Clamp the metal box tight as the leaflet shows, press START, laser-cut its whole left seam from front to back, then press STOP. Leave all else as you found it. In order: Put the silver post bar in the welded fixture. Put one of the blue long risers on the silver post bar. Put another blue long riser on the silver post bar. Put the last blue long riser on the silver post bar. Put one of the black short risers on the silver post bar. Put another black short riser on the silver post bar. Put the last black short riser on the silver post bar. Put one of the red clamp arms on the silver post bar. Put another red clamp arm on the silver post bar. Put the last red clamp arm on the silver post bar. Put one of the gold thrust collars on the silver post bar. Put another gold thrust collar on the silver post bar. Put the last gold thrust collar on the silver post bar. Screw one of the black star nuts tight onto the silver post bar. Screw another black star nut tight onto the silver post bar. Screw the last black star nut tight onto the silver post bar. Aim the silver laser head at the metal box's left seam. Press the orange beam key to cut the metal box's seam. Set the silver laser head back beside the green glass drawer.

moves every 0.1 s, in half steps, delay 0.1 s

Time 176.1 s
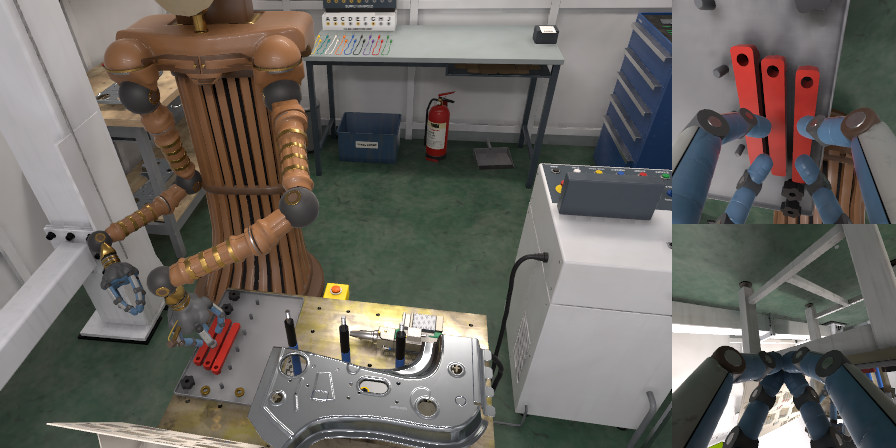C538 R306813537550557435574433497006t500486678i511498679m501511678r489499679e336764664 L384795491520597513418524447044t500532679i532500678m500468679r468499679e465693511

L510496516
hold
hold
hold
hold
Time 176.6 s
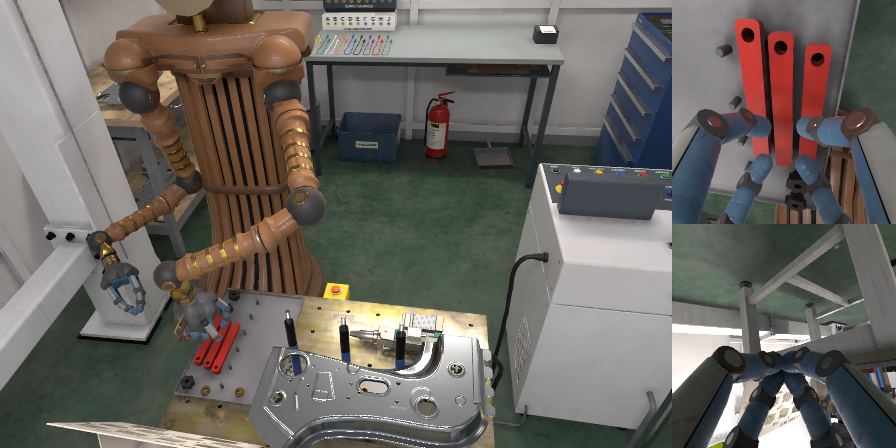C538 R306813537550557435574433497006t500486678i511498679m501511678r489499679e336764664 L386794494520597513419524447044t500532679i532500678m500468679r468499679e467693511

hold
hold
L503496500496486502500
L502494497491470505500
L505492494488460508500
L507490495488452508500e541508512
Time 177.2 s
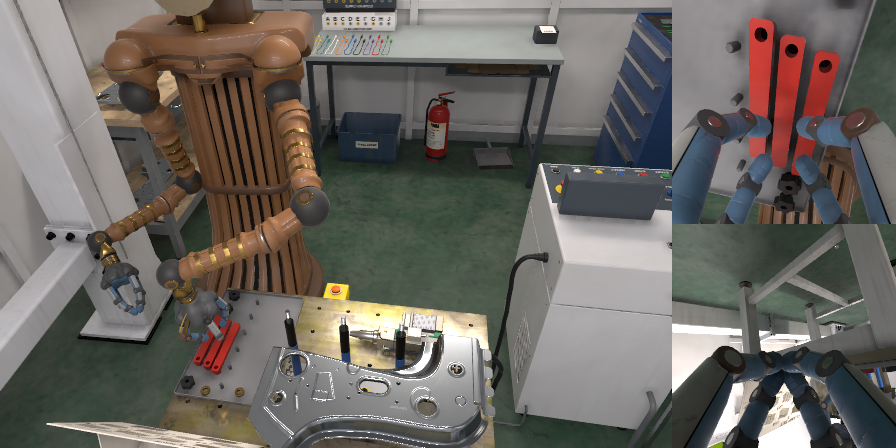C538 R306813537550557435574433497006t500486678i511498679m501511678r489499679e336764664 L386793493514598511430518431044t500532679i532500678m500468679r468499679e472695513

L507490495487450510500
L505490494487450510500
L505490494487450510500
L505490494488454508500
L502492497491466505500
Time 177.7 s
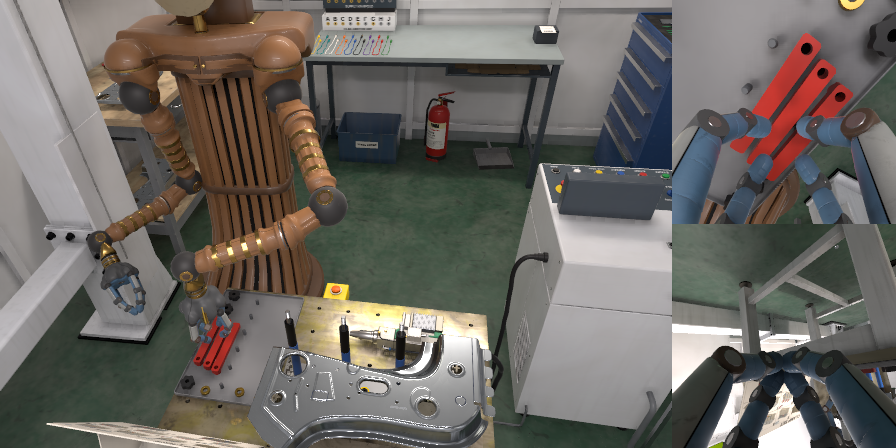C538 R306813537550557435574433497006t500486678i511498679m501511678r489499679e336764664 L387791490502600503469503405044t500532679i532500678m500468679r468499679e483699517

L501494498495478503500
L501498498496488502500
hold
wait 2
Lt500505500i505500500m500495500r495501500
Lt500510500i511500500m500489500r490501500
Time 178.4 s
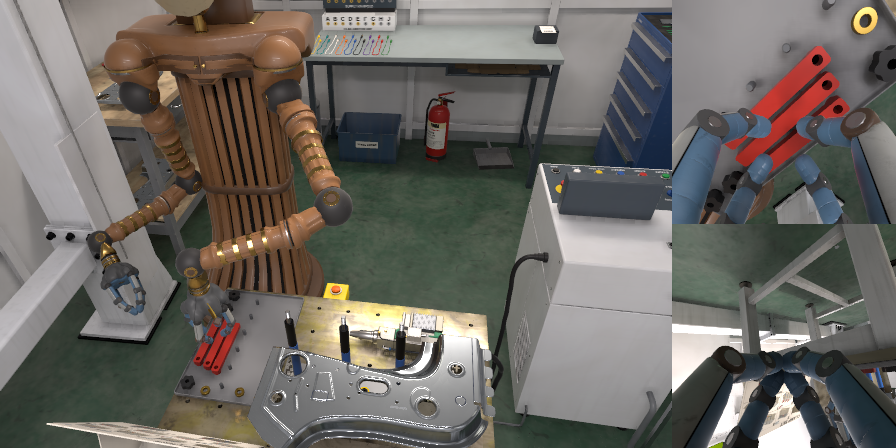C538 R306813537550557435574433497006t500486678i511498679m501511678r489499679e336764664 L387791490500600500479500402044t500532679i532500678m500468679r468499679e485700519

Lt500515500i516500500m500484500r485500500
Lt500517500i518500500m500482500r482500500
Lt500518500i519500500m500481500r481500500
Lt500518500i519500500m500481500r481500500
Lt500518500i519500500m500481500r481500500
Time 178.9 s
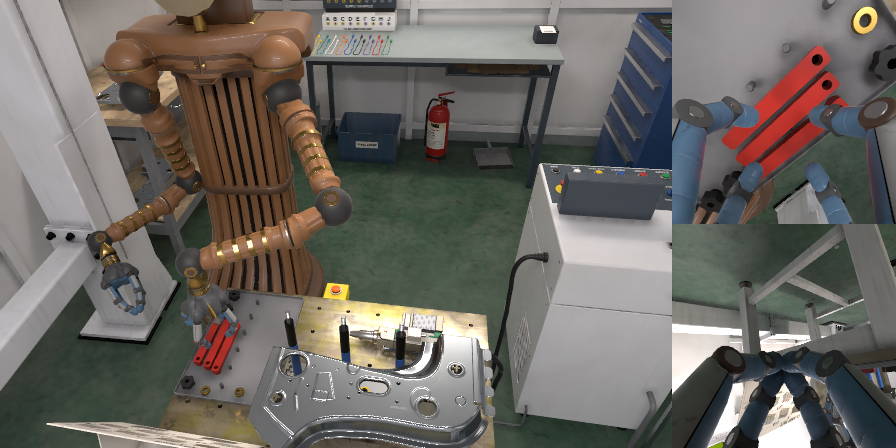C538 R306813537550557435574433497006t500486678i511498679m501511678r489499679e336764664 L387791490500600500479500402090t500555679i554500678m500446679r446500679e485700519

Lt500518500i519500500m500481500r481500500
Lt500518500i519500500m500481500r481500500
Lt500518500i519500500m500481500r481500500
Lt500518500i519500500m500481500r481500500
Lt500518500i519500500m500481500r481500500
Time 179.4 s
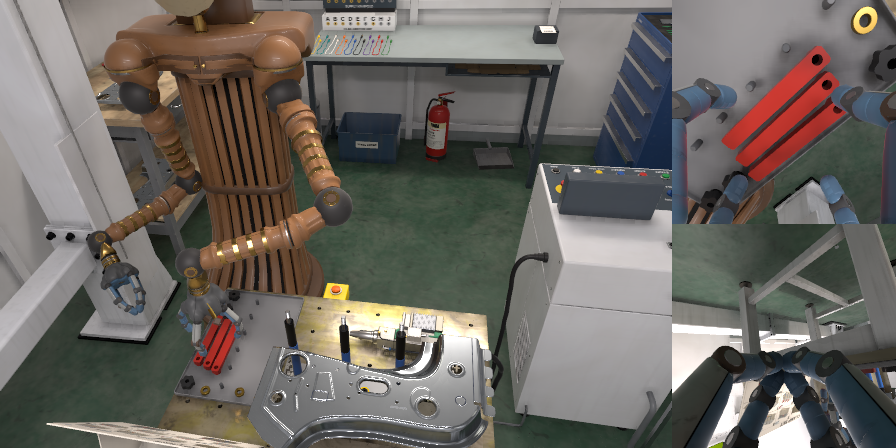C538 R306813537550557435574433497006t500486678i511498679m501511678r489499679e336764664 L387791490500600500479500402146t500583679i582500679m500418679r418500679e485700519

Lt500517500i519500500m500481500r481500500
Lt500518499i517500500m500481499r481500499
Lt500511500i512500500
Lt500506500
Lt500502500i502500500
